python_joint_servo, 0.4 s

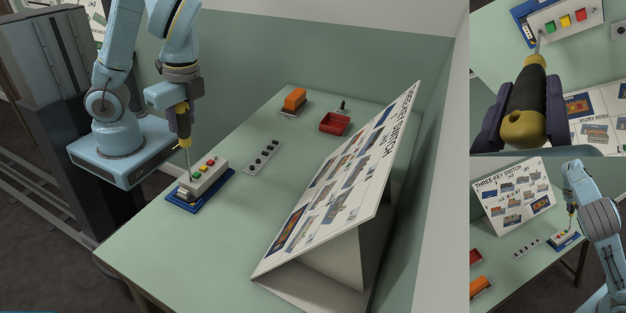R joints -38 24 -70 101 -2 86 -53, 483 -104 207, 0 -1 -100, 16 99 -1, 32. Torso joints 438. Camera 856 -500 513, -44 67 -61, 84 54 -2
arm.servo_j([-0.660, 0.416, -1.213, 1.757, -0.031, 1.493, -0.924])
arm.gripper.move(0.032)
torso.move(0.438)

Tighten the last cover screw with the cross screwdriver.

arm.servo_j([-0.662, 0.410, -1.215, 1.746, -0.044, 1.507, -0.922])
arm.gripper.move(0.000)
